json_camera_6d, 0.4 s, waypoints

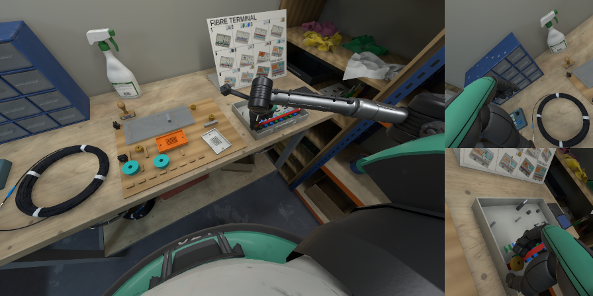R 126 -98 572, 1 57 82, 45 -74 51, 36, tips 15 22 124, 24 72 125, 6 72 125, -10 40 63, -21 40 56. L -463 -77 121, -1 57 82, 45 73 -50, 96, tips 15 12 123, 21 -106 124, 4 -106 125, -13 -107 122, -28 -104 102. Base. Head -18 52. Camera 1364, 2 -57 -82
{"right": {"position": [0.126, -0.098, 0.572], "rotation": [-0.892, -0.366, 0.264, 0.451, -0.735, 0.506], "gripper": 0.036, "thumb": [0.015, 0.022, 0.124], "index": [0.024, 0.072, 0.125], "middle": [0.006, 0.072, 0.125], "ring": [-0.010, 0.040, 0.063], "little": [-0.021, 0.040, 0.056]}, "left": {"position": [-0.463, -0.077, 0.121], "rotation": [0.891, -0.367, 0.268, 0.454, 0.734, -0.505], "gripper": 0.096, "thumb": [0.015, 0.012, 0.123], "index": [0.021, -0.106, 0.124], "middle": [0.004, -0.106, 0.125], "ring": [-0.013, -0.107, 0.122], "little": [-0.028, -0.104, 0.102]}, "base": [0.000, 0.000, 0.000], "head": [-0.307, 0.906]}

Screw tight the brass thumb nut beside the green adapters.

{"right": {"position": [0.126, -0.098, 0.570], "rotation": [-0.986, -0.148, 0.082, 0.168, -0.799, 0.577], "gripper": 0.039, "thumb": [0.015, 0.020, 0.124], "index": [0.024, 0.074, 0.126], "middle": [0.006, 0.074, 0.125], "ring": [-0.010, 0.041, 0.066], "little": [-0.022, 0.040, 0.059]}, "left": {"position": [-0.463, -0.077, 0.121], "rotation": [0.891, -0.367, 0.268, 0.454, 0.734, -0.505], "gripper": 0.096, "thumb": [0.015, 0.012, 0.123], "index": [0.021, -0.106, 0.124], "middle": [0.004, -0.106, 0.125], "ring": [-0.013, -0.107, 0.122], "little": [-0.028, -0.104, 0.102]}, "base": [0.000, 0.000, 0.000], "head": [-0.307, 0.906]}
